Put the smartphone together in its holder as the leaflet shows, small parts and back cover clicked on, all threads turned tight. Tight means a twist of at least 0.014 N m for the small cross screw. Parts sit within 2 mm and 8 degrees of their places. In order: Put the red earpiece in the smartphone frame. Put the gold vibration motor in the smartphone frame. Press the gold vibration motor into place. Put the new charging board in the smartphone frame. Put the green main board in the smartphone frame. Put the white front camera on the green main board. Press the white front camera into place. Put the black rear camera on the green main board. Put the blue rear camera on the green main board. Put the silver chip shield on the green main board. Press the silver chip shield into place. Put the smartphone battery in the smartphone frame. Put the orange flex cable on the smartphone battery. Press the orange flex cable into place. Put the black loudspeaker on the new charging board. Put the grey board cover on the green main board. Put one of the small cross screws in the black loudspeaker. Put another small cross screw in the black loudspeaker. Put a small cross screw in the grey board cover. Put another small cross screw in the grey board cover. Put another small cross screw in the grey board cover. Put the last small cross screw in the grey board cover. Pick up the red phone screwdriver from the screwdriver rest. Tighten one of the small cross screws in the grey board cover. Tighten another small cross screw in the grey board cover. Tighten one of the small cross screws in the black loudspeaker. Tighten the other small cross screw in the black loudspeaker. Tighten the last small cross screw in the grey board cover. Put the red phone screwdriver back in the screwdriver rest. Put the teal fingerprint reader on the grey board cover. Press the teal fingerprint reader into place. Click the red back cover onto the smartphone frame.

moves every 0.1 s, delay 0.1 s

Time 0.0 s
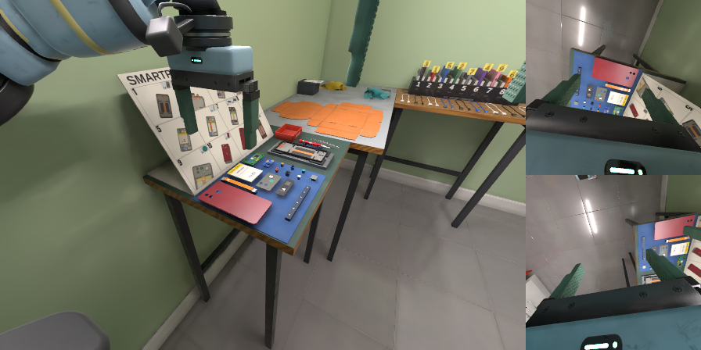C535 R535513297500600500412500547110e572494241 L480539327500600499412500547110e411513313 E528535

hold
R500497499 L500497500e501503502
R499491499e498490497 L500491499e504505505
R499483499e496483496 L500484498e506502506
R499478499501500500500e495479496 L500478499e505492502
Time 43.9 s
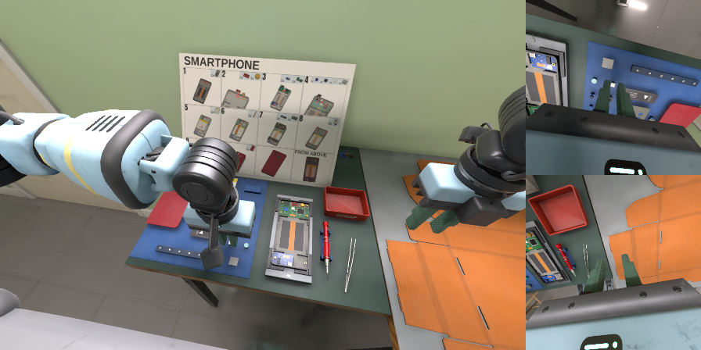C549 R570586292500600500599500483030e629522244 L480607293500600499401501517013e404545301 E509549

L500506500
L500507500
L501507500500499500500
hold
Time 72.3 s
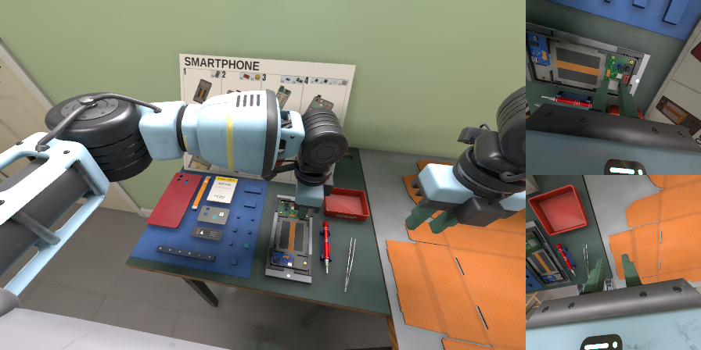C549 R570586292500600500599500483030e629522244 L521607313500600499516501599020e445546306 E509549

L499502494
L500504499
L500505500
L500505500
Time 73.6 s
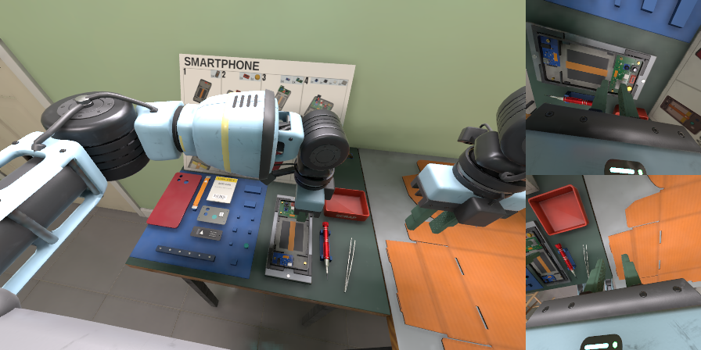C549 R570586292500600500599500483030e629522244 L520606310500600499516501599020e444546306 E509549

hold
L499497500500500500540
L497493501500500500540
L492493503500500500540
L486496506500500500540
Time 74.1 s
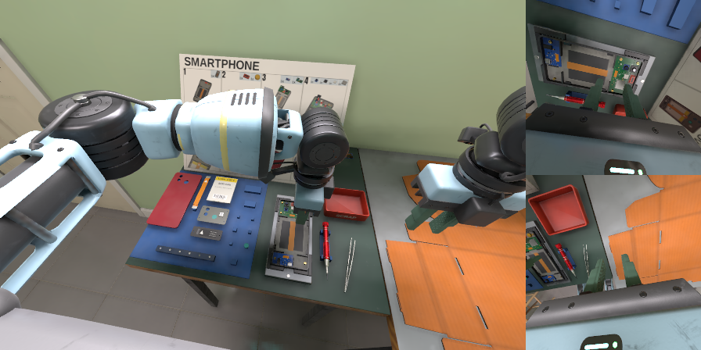C549 R570586292500600500599500483030e629522244 L520605310500600499516501599043e443545306 E509549

L476498510500500500530e479496502
L467499515e468496501
L460500518e463498500
L456501519e461499498
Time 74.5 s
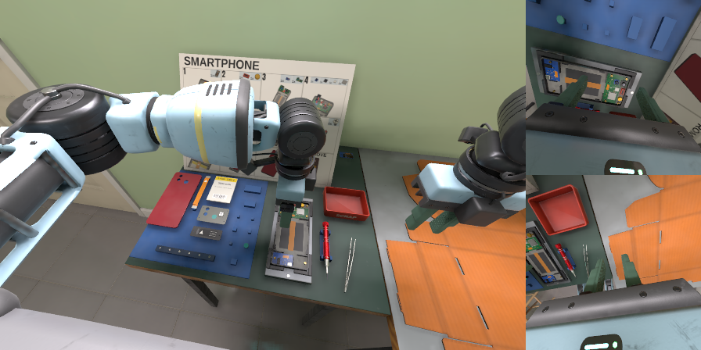C549 R570586292500600500599500483030e629522244 L510603314500600499516501599088e434544307 E509549

L455501519
L455499520
L455500519
L457500519
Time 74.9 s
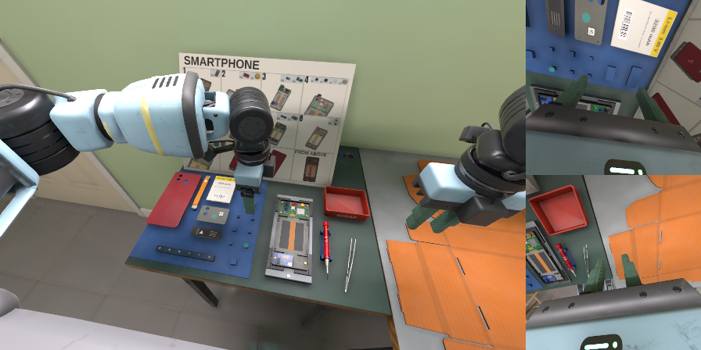C549 R570586292500600500599500483030e629522244 L488603323500600499516501599088e412544304 E509549

L463501516e472497491
L473501512
L482503508
L489508504
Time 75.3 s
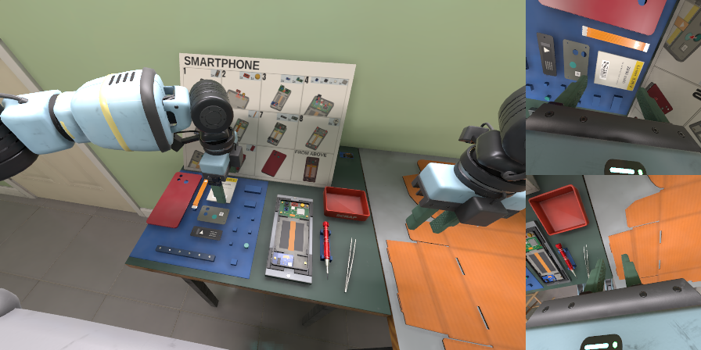C549 R570586292500600500599500483030e629522244 L475604329501600499516501599088e404543301 E509549

L495508502
hold
L500501500
hold
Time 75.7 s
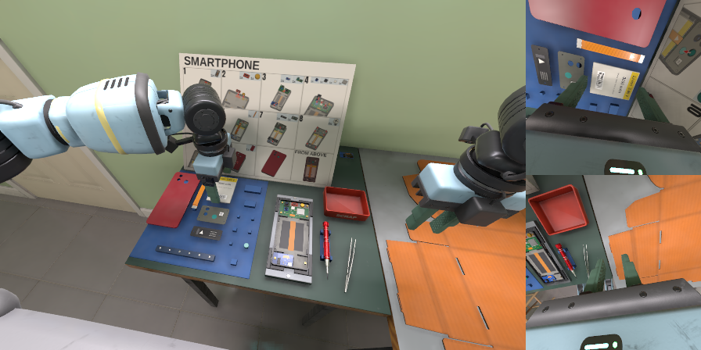C549 R570586292500600500599500483030e629522244 L472606331500600499516501599088e402544300 E509549

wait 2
L501503500
L501506500
L500508500
L500507501
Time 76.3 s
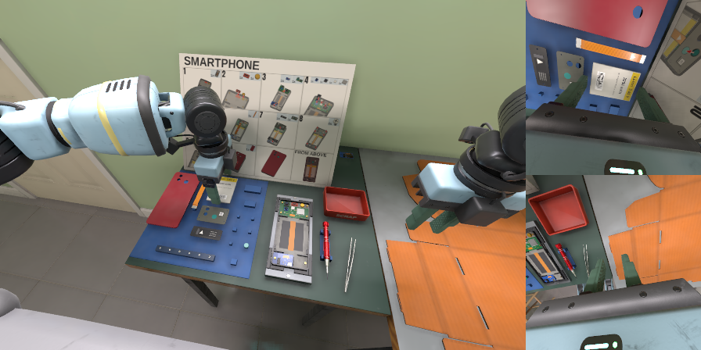C549 R570586292500600500599500483030e629522244 L472607330500600499516501599088e402545300 E509549

L500504500
hold
hold
hold
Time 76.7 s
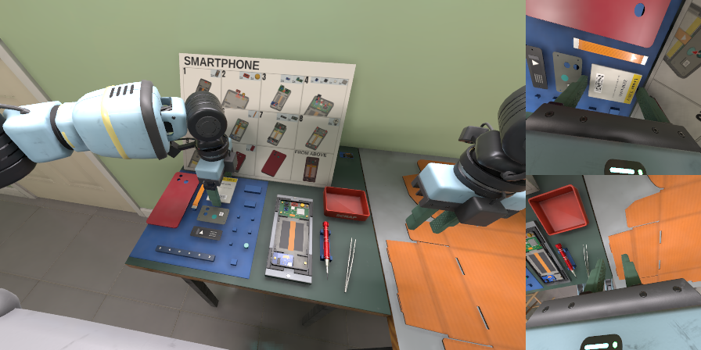C549 R570586292500600500599500483030e629522244 L472609330500600499516501599088e402546300 E509549

L500500500500500500496
hold
L500500500500500500496
L500500500500500500496
hold
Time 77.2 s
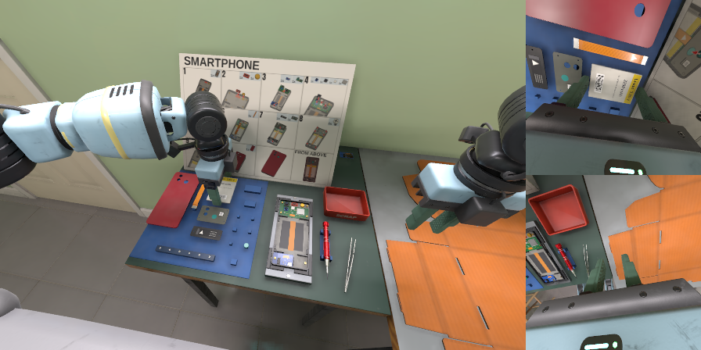C549 R570586292500600500599500483030e629522244 L472609330500600499516501599081e402546300 E509549

L500500500500500500496
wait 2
L500498500
L500493500
L502488499
L506485496
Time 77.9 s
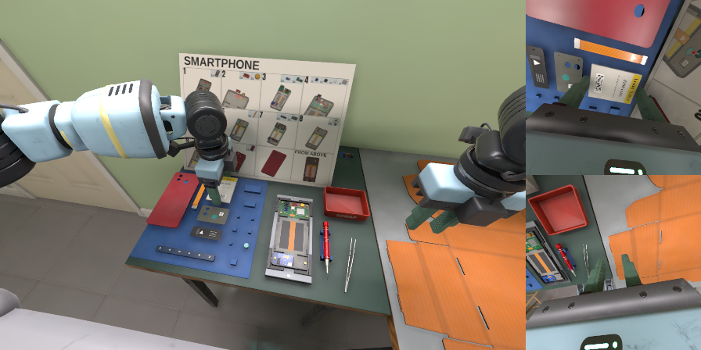C549 R570586292500600500599500483030e629522244 L472607330500600499516501599081e402545300 E509549

L516487488
L528494479e519495507
L537499472e527497509
L541500469e530499509
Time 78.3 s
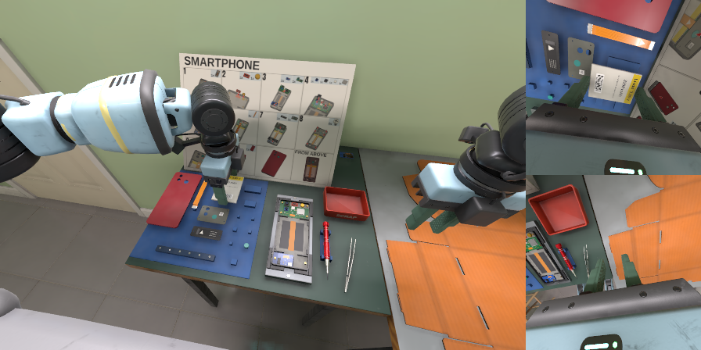C549 R570586292500600500599500483030e629522244 L479603325500600499516501599081e406543302 E509549

L542500468e532501508
L542500468e535501507
L541500469e538501506
L540500469e538501504
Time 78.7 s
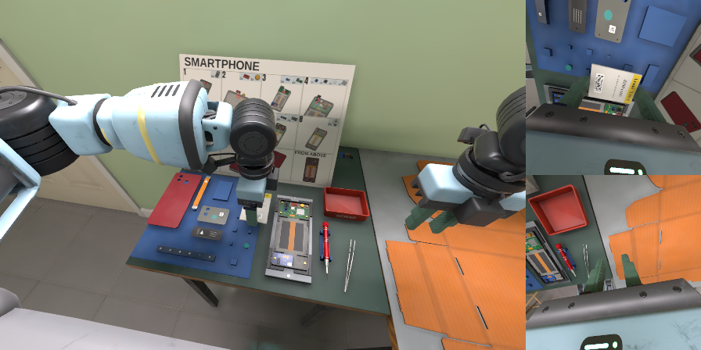C549 R570586292500600500599500483030e629522244 L497604312500600499516501599081e421544306 E509549

L535500473e534501502
L527500480
L517503487
L510507493
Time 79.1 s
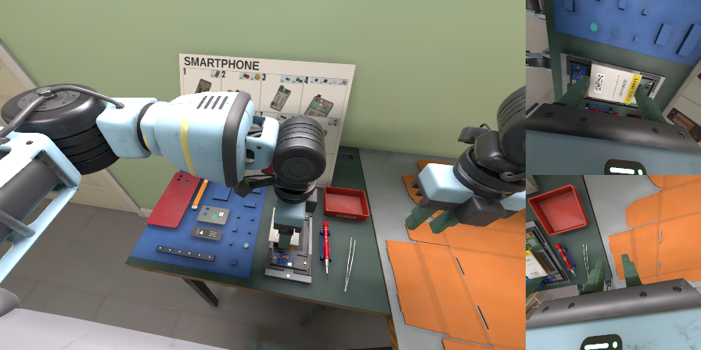C549 R570586292500600500599500483030e629522244 L511604300500600499516501599081e435544307 E509549

L504508496
hold
L500500500
hold
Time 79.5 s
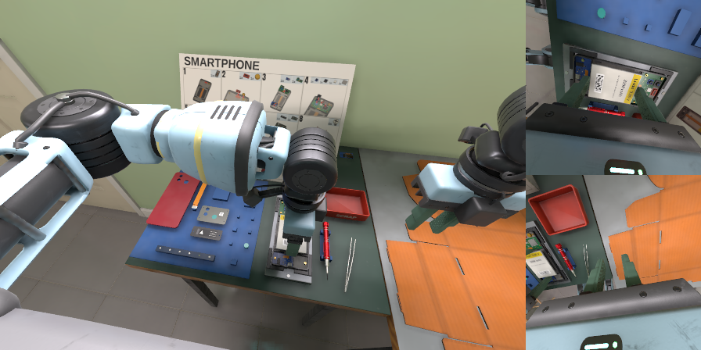C549 R570586292500600500599500483030e629522244 L514606298500600499516501599081e438546306 E509549

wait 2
L500502500
L500505500
L501506500
L501505500
hold
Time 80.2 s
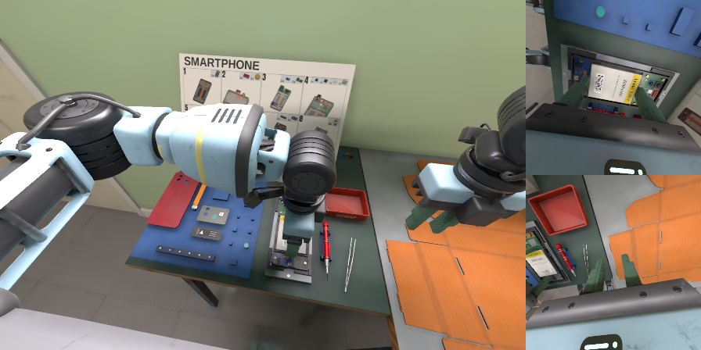C549 R570586292500600500599500483030e629522244 L514608298500600499516501599081e438546306 E509549

hold
hold
L499500500500500500510
L499500500500500500505
L500500500
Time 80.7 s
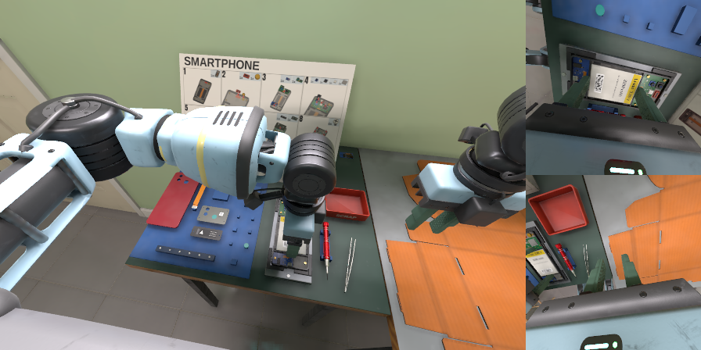C549 R570586292500600500599500483030e629522244 L514608298500600499516501599086e438547306 E509549

hold
L500497500
L500492500
L500491500
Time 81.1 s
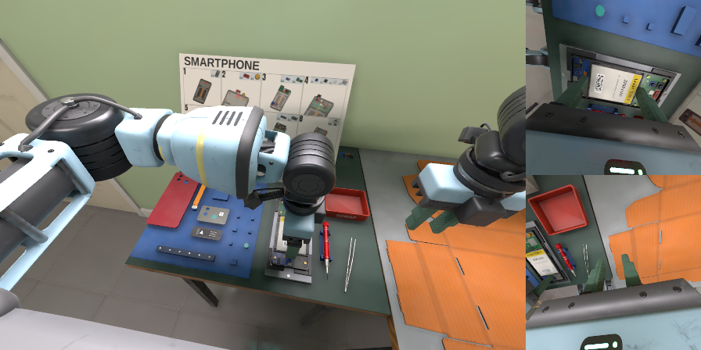C549 R570586292500600500599500483030e629522244 L514608298500600499516501599086e438547306 E509549

hold
hold
hold
L498496501500499500460
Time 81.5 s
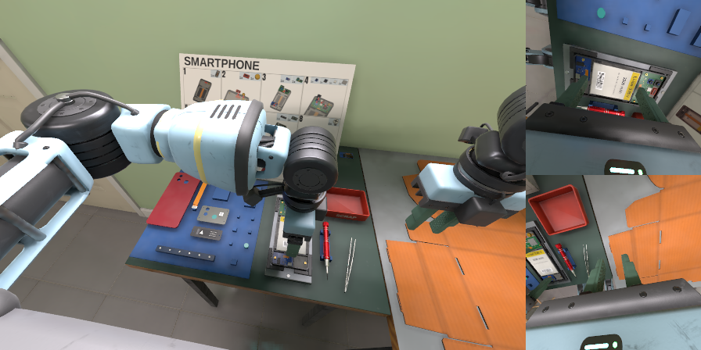C549 R570586292500600500599500483030e629522244 L514606298500600499516501599086e438546306 E509549

L495493503500496500460
L489494506500491500460
L482498510500486500460
L472499515500478500460e472496499
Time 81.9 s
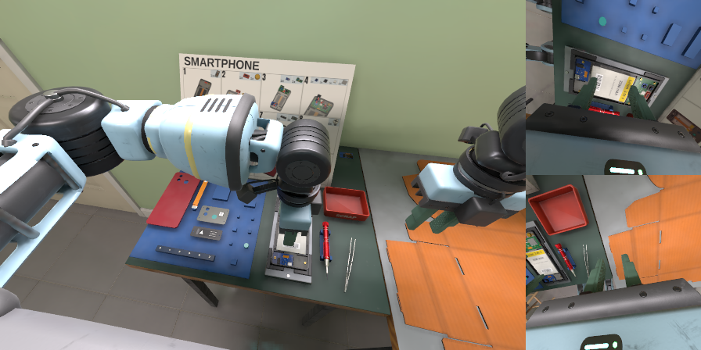C549 R570586292500600500599500483030e629522244 L509604301500600499504501600042e433545307 E509549

L464500520500471500473e466496498
L460500523500468500500e460498496
L457501523500466500500e458501493
L457499524500465500500e459499491
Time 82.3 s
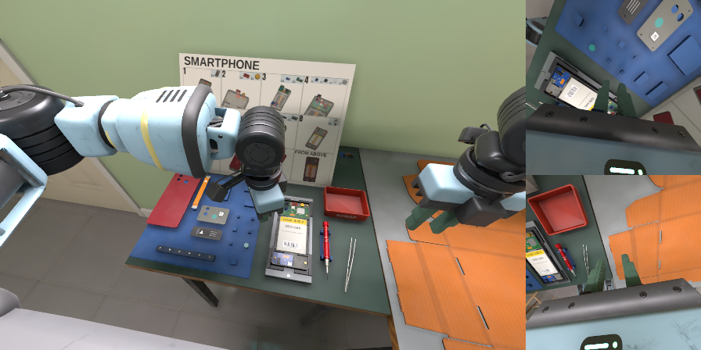C549 R570586292500600500599500483030e629522244 L495603309500600499464501593015e421544306 E509549

L456501524500465500500e463500490
L456501524500466500500e464500488
L457499524500466500500e467499487
L458500523500466500500e471499487
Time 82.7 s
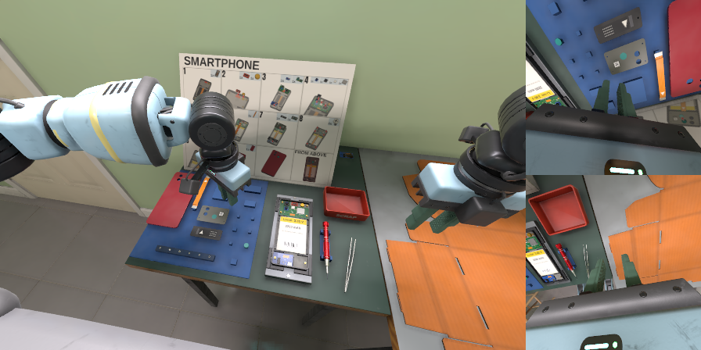C549 R570586292500600500599500483030e629522244 L476604319501600500422501562015e404544301 E509549

L461501521500469500500
L469500517500475500500
L478502512500481501500
L487506507500489501500
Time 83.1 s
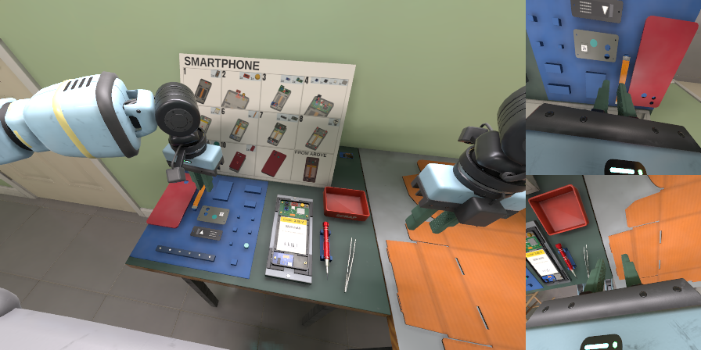C549 R570586292500600500599500483030e629522244 L461604328501600499403501524015e392544296 E509549

L493509504500495500500
L497507502
hold
hold
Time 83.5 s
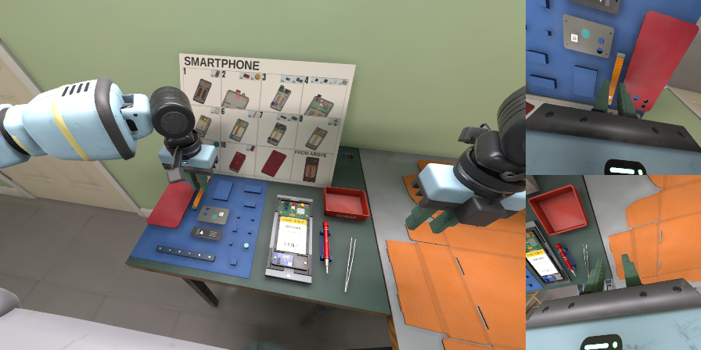C549 R570586292500600500599500483030e629522244 L458607329501600499401501516015e390545294 E509549

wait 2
L501503500
L501506500
L500508500
L500507500
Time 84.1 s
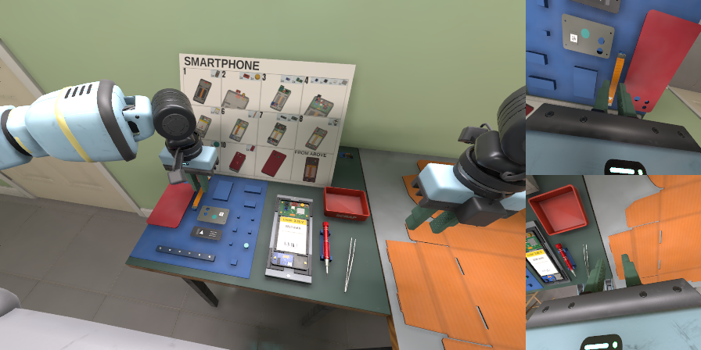C549 R570586292500600500599500483030e629522244 L459608329500600500401501517015e391546294 E509549

L500504500
hold
hold
L500500500500500500496
hold
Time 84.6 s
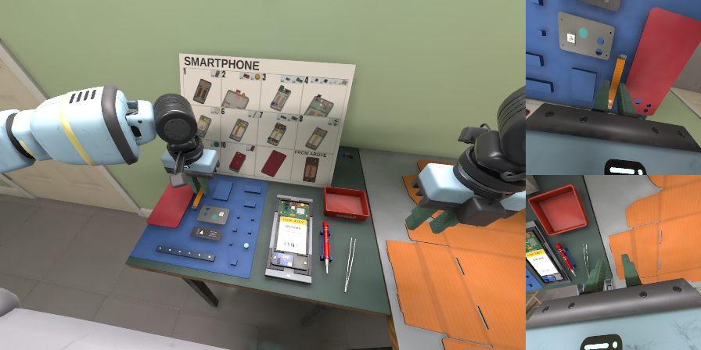C549 R570586292500600500599500483030e629522244 L459610329501600499401501517015e391547294 E509549

hold
L500500500500500500497
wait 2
L500499500
L500495500
L500491500
